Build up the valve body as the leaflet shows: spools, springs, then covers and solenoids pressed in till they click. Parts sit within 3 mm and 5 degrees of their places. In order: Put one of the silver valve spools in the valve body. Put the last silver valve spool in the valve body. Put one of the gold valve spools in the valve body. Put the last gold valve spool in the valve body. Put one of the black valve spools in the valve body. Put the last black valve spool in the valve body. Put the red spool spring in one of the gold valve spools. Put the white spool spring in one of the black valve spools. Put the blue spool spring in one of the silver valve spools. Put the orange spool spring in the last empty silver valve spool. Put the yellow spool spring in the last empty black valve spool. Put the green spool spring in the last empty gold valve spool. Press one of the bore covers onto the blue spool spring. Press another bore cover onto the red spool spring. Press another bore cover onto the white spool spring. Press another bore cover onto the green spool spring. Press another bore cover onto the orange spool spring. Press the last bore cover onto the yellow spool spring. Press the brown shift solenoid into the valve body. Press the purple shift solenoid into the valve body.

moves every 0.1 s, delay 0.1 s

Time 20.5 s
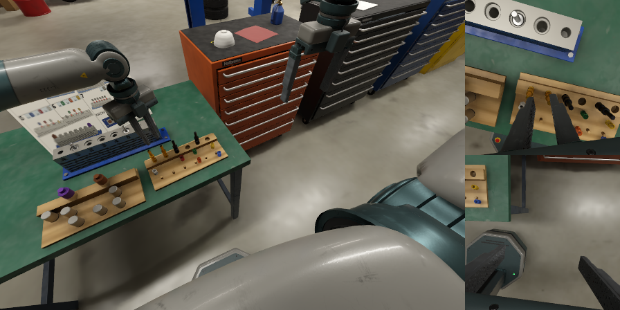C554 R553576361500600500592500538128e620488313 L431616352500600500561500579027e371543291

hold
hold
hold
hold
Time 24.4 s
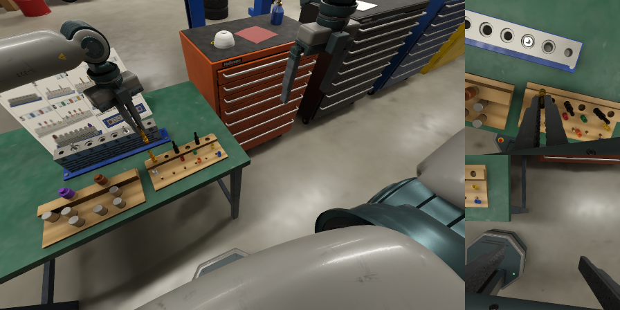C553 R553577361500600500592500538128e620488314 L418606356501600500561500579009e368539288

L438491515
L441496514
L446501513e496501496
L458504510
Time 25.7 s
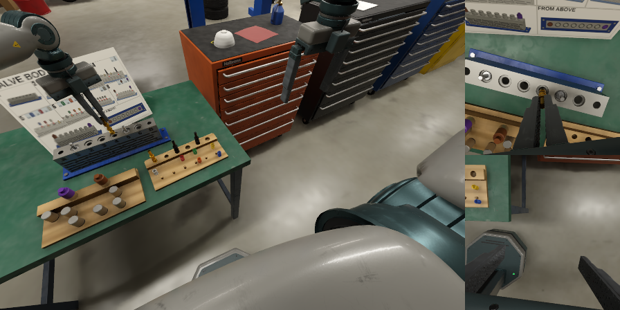C554 R553576361500600500592500538128e620488313 L387605364500600500561500579009e362538282

L499519499
L500525499
L500530499
L500528499
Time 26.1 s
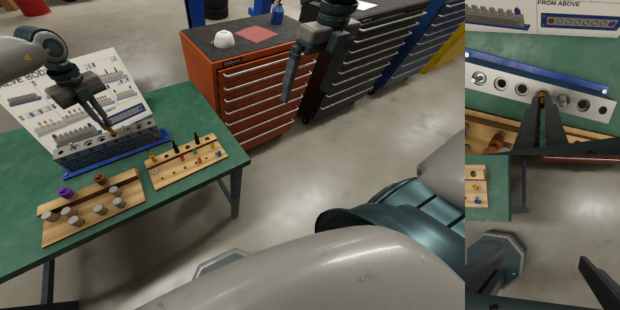C553 R553576361500600500592500538128e620488313 L387613364500600500561500579009e362542283

L500522498500500500518
L500512498
hold
hold
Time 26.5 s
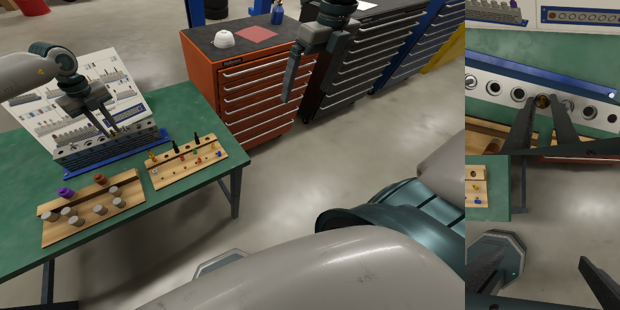C554 R553576361500600500592500538128e621488313 L387620364500600500561500579027e362547283

hold
hold
L500490499
L502480498
L515473492
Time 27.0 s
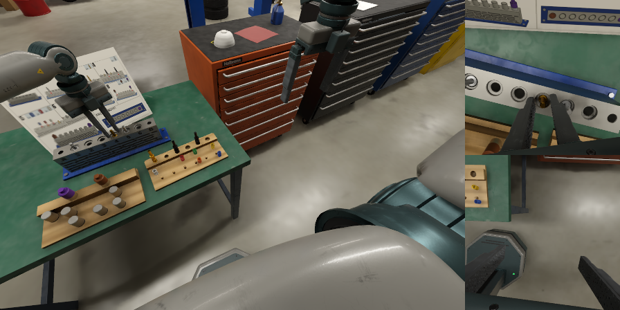C554 R553576361500600500592500538128e621488313 L387619364500600500561500579027e362546283

L531473484
L545480477
L553490473
L556499472e504496504
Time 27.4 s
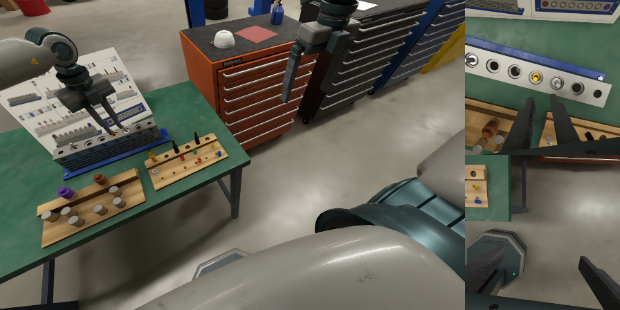C553 R553576361500600500592500538128e620488313 L398611359500600500561500579027e361542282

L556505473e508498509
L551511475
L545515477
L534516482
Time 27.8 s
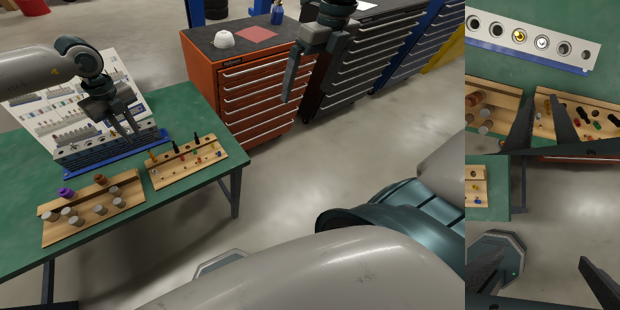C553 R553577361500600500592500538128e620488314 L417613350499600500561500579027e363541284

L523514487
L512509493
L504504496
hold
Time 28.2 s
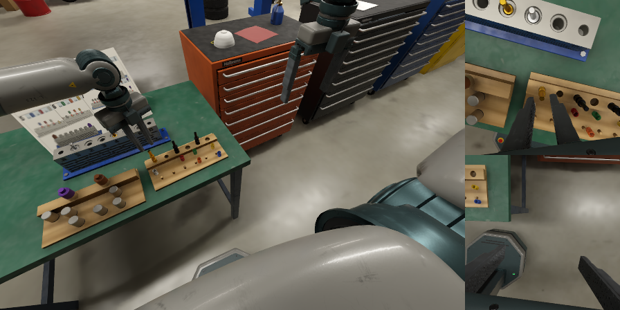C554 R553577361500600500592500538128e620488314 L425618346500600500561500579027e365543286

hold
hold
L500505498
L500512498
L500519497
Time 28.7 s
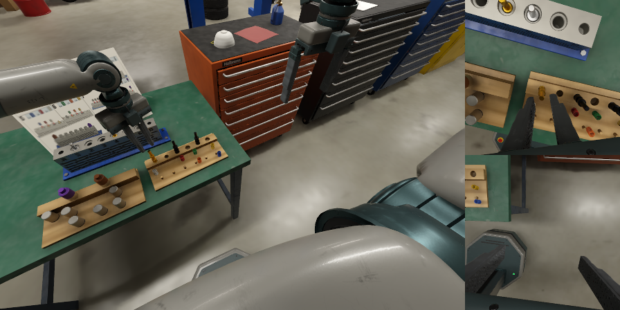C553 R553577361500600500592500538128e620488314 L425619346500600500561500579027e365544286

L499521498
L499519498
L499515498
L500509498
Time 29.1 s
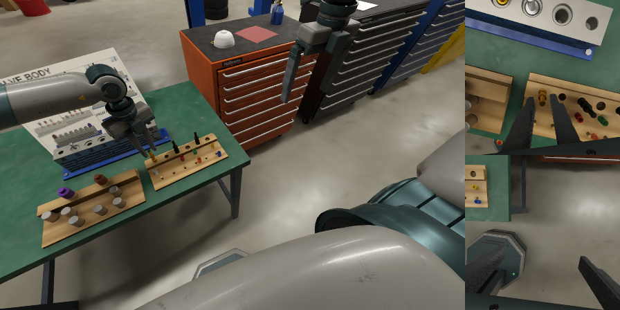C554 R553577361500600500592500538128e620488314 L425625346500600500561500579027e365548286

hold
hold
L499500499500500500474
hold
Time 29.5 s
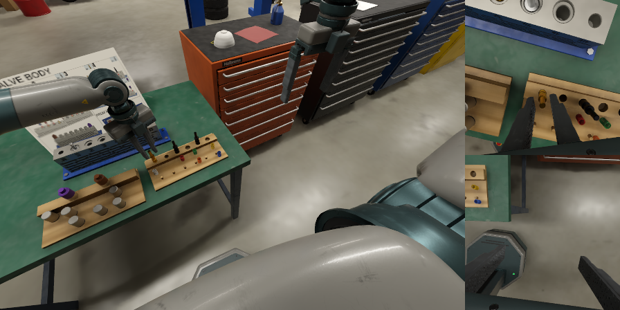C553 R553577361500600500592500538128e620488314 L425628346500600500561500579021e365549286

hold
L500499499
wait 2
L500490499
L498479499
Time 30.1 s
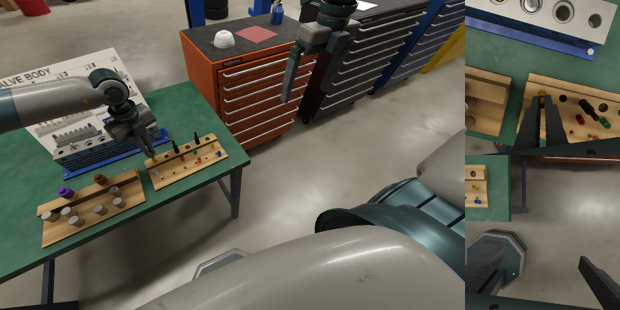C554 R553577361500600500592500538128e620488314 L425628346500600499561500579009e365549286

L492464500
L484455501
L469455503
L457462504e486478481
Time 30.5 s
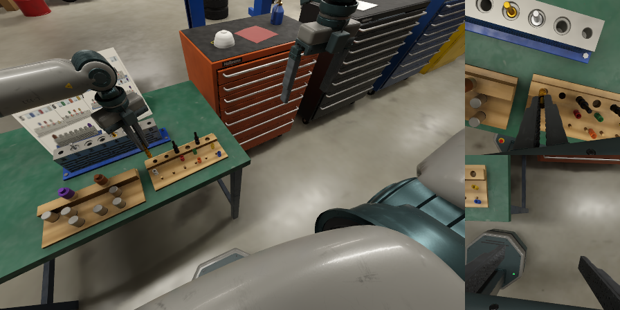C554 R553577361500600500592500538128e620488313 L421616346500600500561500579009e364544285

L447471505e485485480
L443477506
L440483507
L439487507
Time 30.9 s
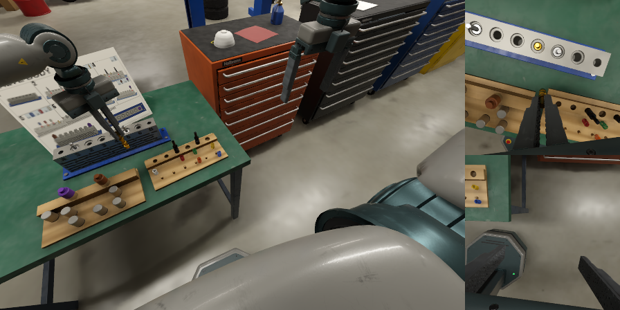C553 R553576361500600500592500538128e620488313 L403605349501600499561500579009e358538278

L439491507
L439494507
L443498506
L449501505
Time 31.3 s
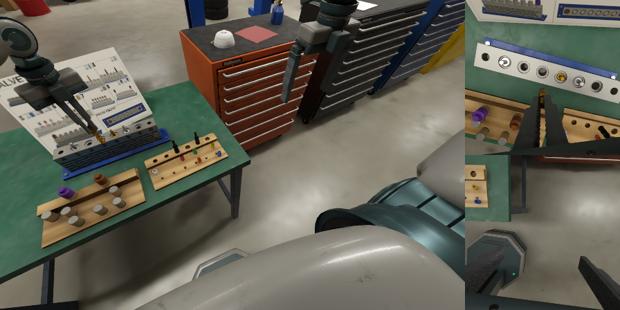C553 R553576361500600500592500538128e621488314 L382603352501600499561500579009e354538272

L460504504
L472505503
L485504501
hold
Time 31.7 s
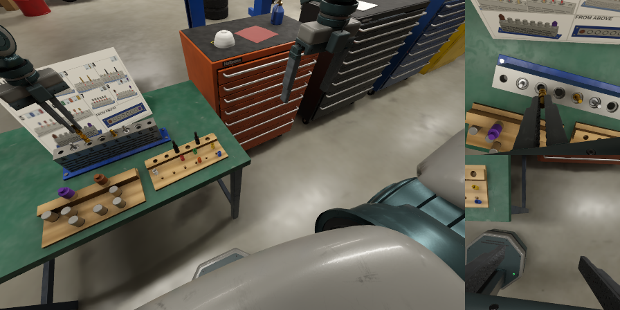C553 R553576361500600500592500538128e621488313 L369604354501600499561500579009e353539270

hold
hold
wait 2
L500504499
L500509499
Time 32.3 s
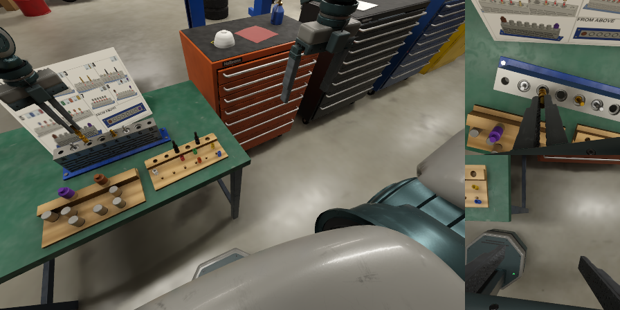C553 R553576361500600500592500538128e621488313 L368605354500600500561500579009e353540270

L500515499
L500519499
L500525499e501510503
L500530499
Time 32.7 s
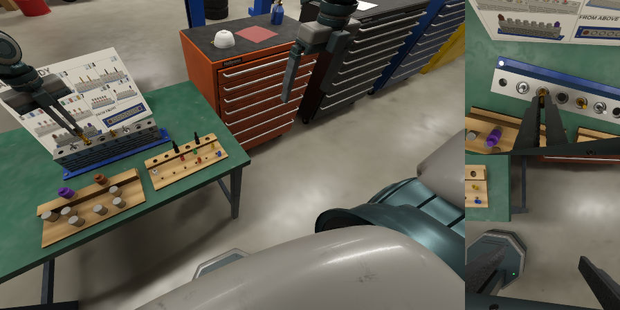C553 R553576361500600500592500538128e621488313 L368609354500600499561500579009e353542270

L500527499
L500522498501500500518
L500512498
L500505499
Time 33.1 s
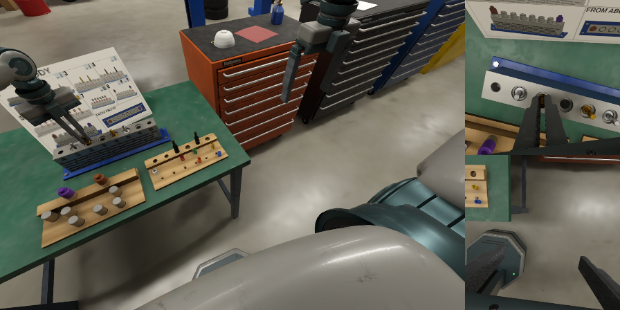C553 R553576361500600500592500538128e621488313 L368619354500600500561500579010e352546270

hold
hold
hold
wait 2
L501487498
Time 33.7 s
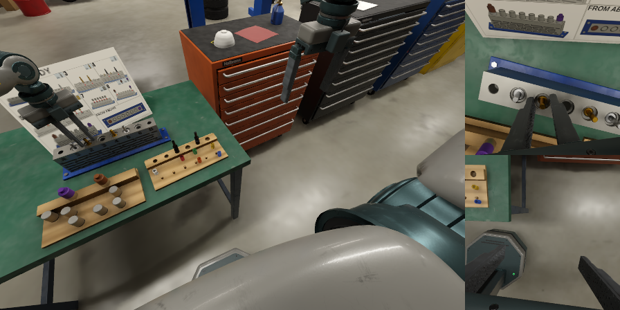C553 R553576361500600500592500538128e621488313 L368620354500600500561500579027e352547270

L504476499
L518466502
L536466504
L553475507
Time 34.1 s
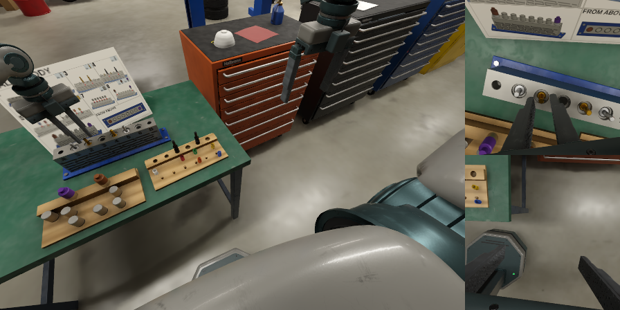C553 R553576361500600500592500538128e621488313 L370614354500600500561500579027e353544270

L563487509
L567498510
L568503510e526498532
L568506509
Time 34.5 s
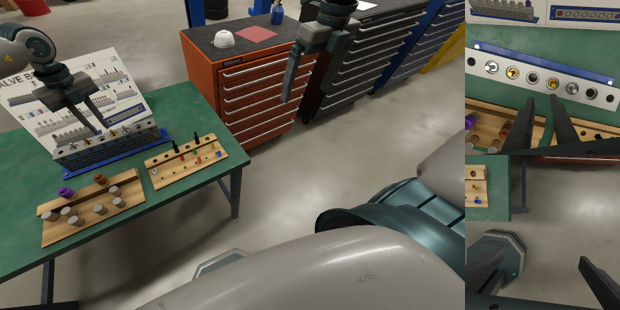C553 R553576361500600500592500538128e620488313 L390608357500600500561500579027e358540278

L568507509
L568508509
L567509509
L567510509
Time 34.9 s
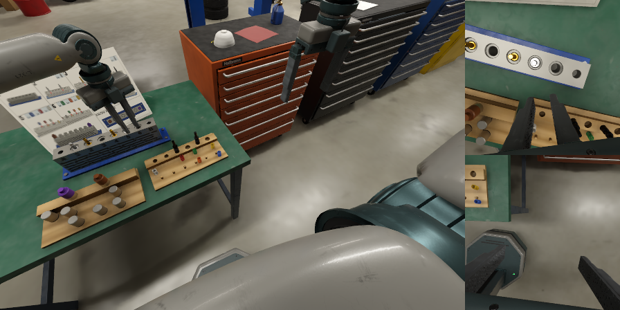C553 R553576361500600500592500538128e620488313 L414611361500600500561500579027e368540289

L567510510
L568510510
L567509510
L564508508e546505528
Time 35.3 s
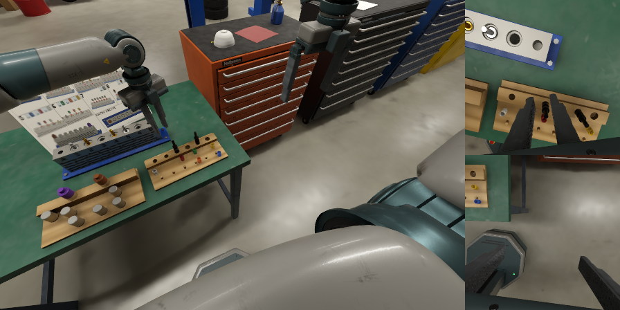C554 R553576361500600500592500538128e620488313 L434614364500600500561500579027e382542300

L559507507e544504524
L547504506e538501519
L534502504e528503513
L518499502
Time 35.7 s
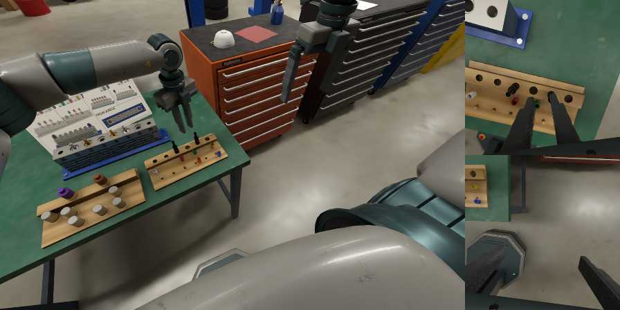C554 R552576361500600500592500538128e620488313 L458618368500600500561500579027e397544309

hold
L501499499
hold
hold
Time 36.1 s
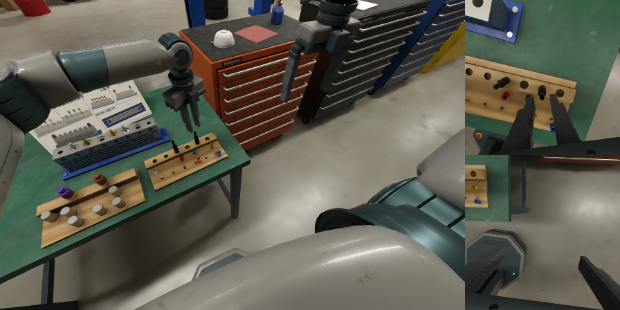C554 R552576361500600500592500538128e620487313 L463617369500600500561500579027e401544310

L500505498
L499512498
L499519498
L499521498
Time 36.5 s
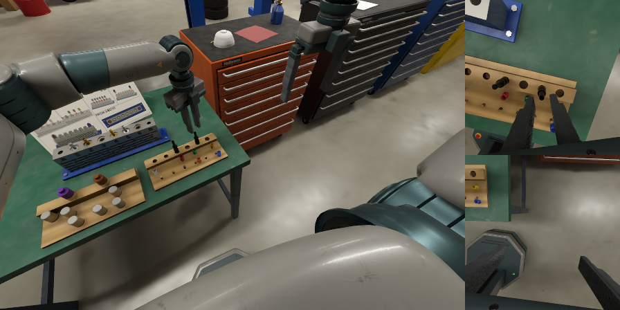C554 R552576361500600500592500538128e620488313 L463619369500600500561500579027e401545311

L499519498
L499515499
L500509499
hold
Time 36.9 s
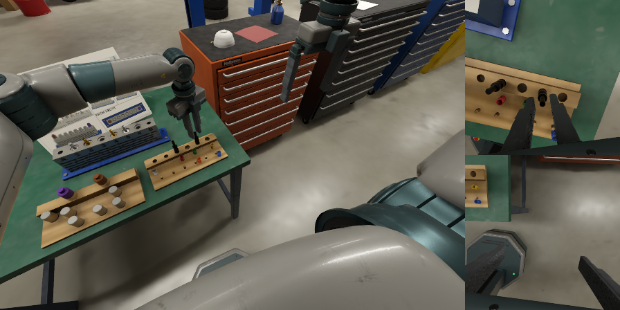C554 R552576361500600500592500538128e620488313 L463626368500600500561500579027e401549311

hold
L499499498500500500474
hold
hold
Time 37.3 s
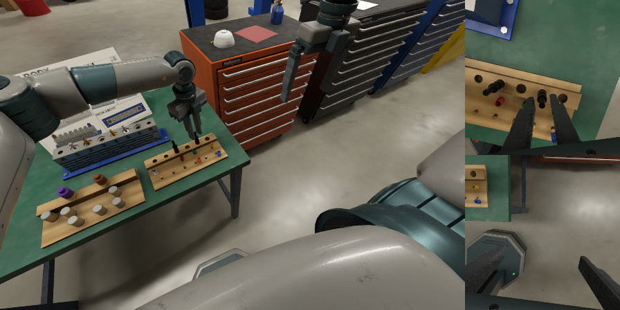C554 R552576361500600500592500538128e620488313 L463628368500600500561500579015e401550311

hold
L500499499
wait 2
L499489499
L498478499
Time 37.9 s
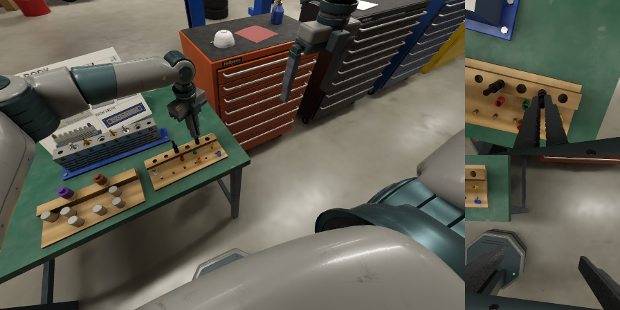C554 R552576361500600500592500538128e620488313 L463628368500600500561500579009e401550311

L492463500
L484455500
L469456502
L457462503
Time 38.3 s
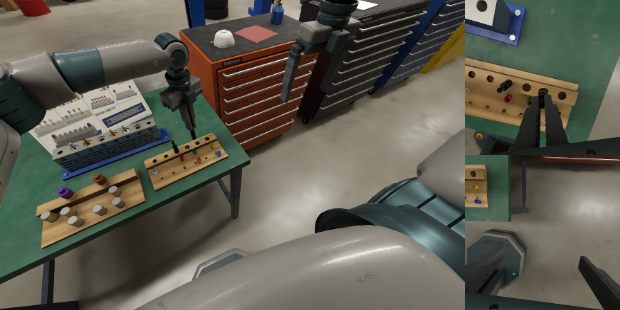C554 R552576361500600500592500538128e620487313 L460615369500600500561500579009e399544310

L447471504
L442477505
L440483505
L439487505
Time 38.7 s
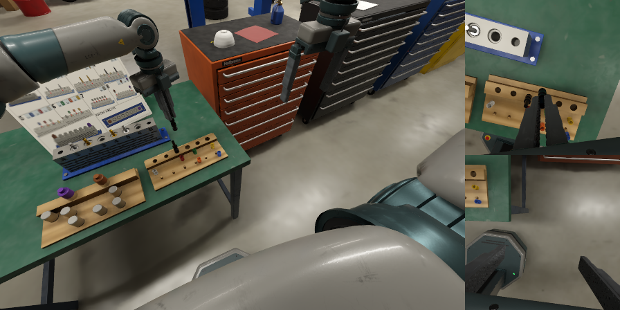C554 R552576361500600500592500538128e620488313 L442606371500600500561500579009e390538305

L439490505
L439493505
L442497505
L448501504
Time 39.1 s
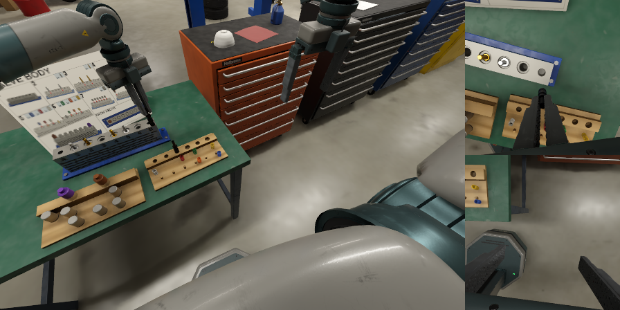C554 R553576361500600500592500538128e620488313 L421602374501600500561500579009e381537299

L460504502
L472505501
L484504500
hold
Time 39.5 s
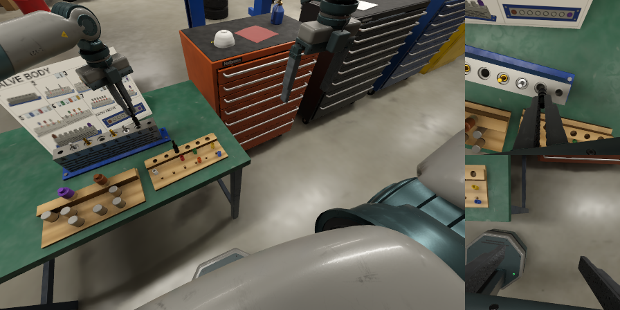C554 R553576361500600500592500538128e621488313 L407604375500600500561500579009e376539295

hold
hold
L500504499
L499509499
L499515498
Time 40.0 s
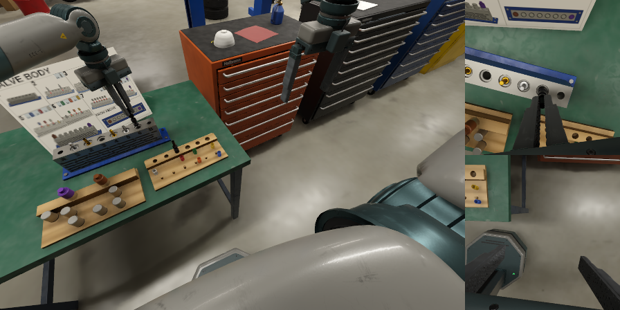C554 R553576361500600500592500538128e620488313 L406605375500600500561500579009e376539295

L500519498
L500525498e501512502
L499529499
L499527499
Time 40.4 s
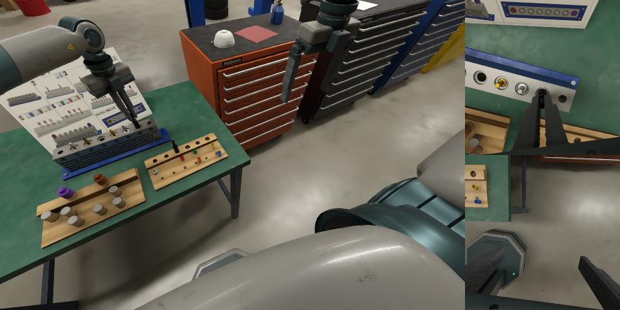C554 R553576361500600500592500538128e620488313 L406611375500600500561500579009e375543295

L500522498500500500518
L500512498
L500505498
hold
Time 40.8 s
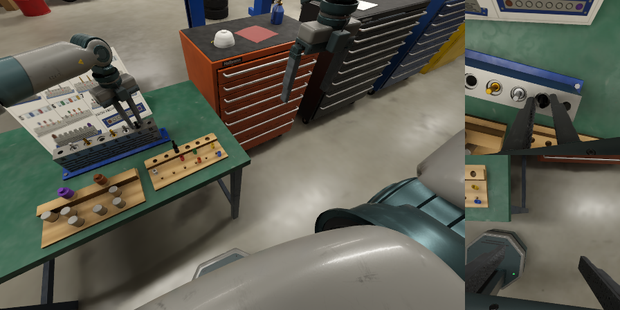C554 R553576361500600500592500538128e620488313 L406620375500600500561500579027e375547295

hold
hold
L499490499
L502481498
L515475492
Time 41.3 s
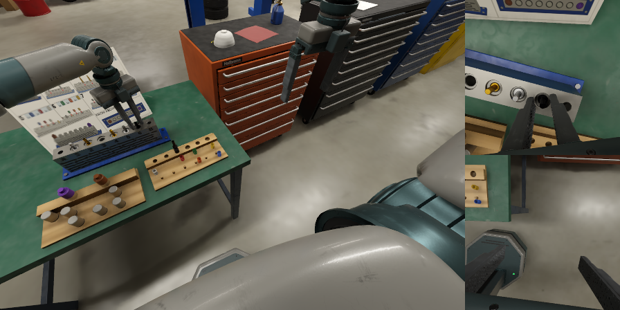C554 R553576361500600500592500538128e620488313 L406620375500600500561500579027e375547295

L530477484
L544485478
L551494475
L554502474
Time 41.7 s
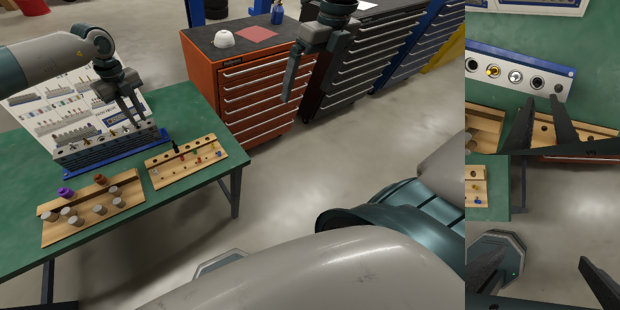C554 R553576361500600500592500538128e620488313 L415612371500600500561500579027e375542295

L554507474
L550510475
L544511477
L535510482
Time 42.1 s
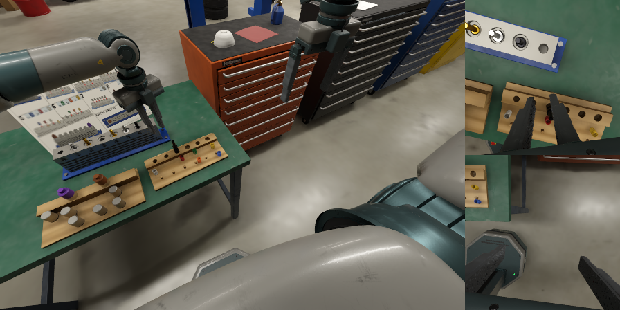C554 R553576361500600500592500538128e620488313 L434614362499600500561500579027e378542298

L525508487
L513505493
L505502496
hold
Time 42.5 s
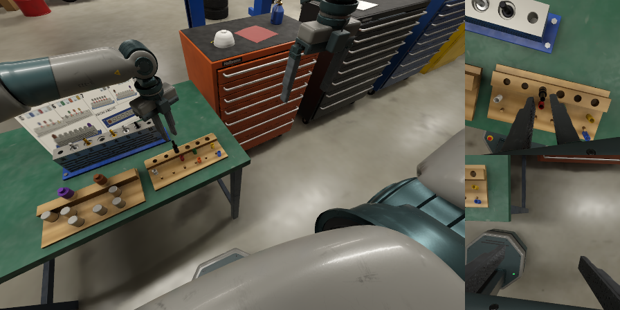C554 R552576361500600500592500538128e620488313 L443618358500600500561500579027e381544300

hold
hold
L500505499
L500511498
L500518498e501509501
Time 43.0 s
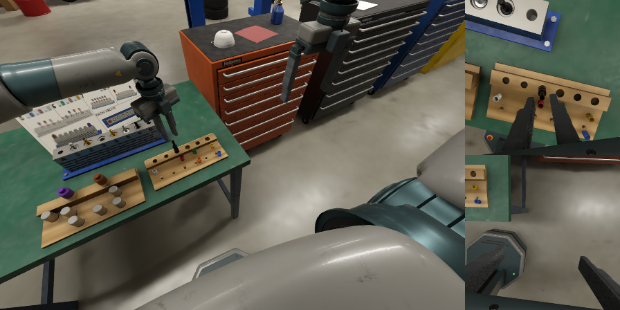C554 R552576361500600500592500538128e620488313 L444618357500600500561500579027e381545300

L499520498e501509501
L499519498
L499516498
L500509499
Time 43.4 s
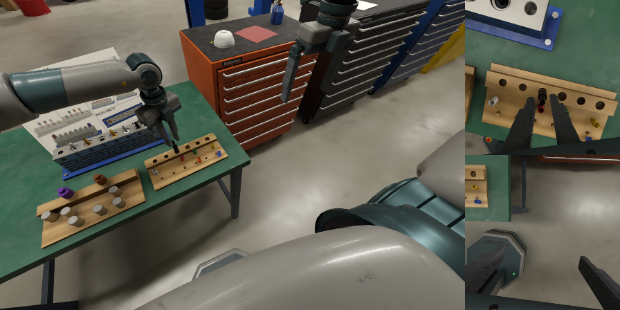C554 R552576361500600500592500538128e620488313 L444625357500600500561500579027e381548300

hold
hold
L500499498500500500474
hold
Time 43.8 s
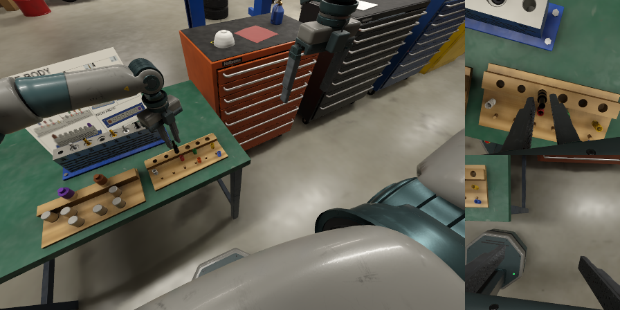C554 R552576361500600500592500538128e620488313 L444628357500600500561500579027e382549300

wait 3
L499499499
hold
hold
L500489499
L499476499
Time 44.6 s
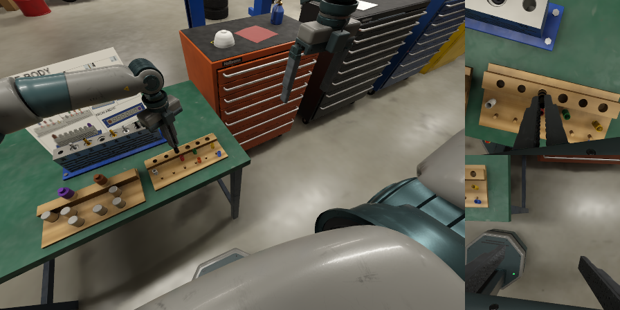C554 R552576361500600500592500538128e620488313 L444628357500600500561500579009e382549300

L493459499
L485449499
L471448499
L459453499
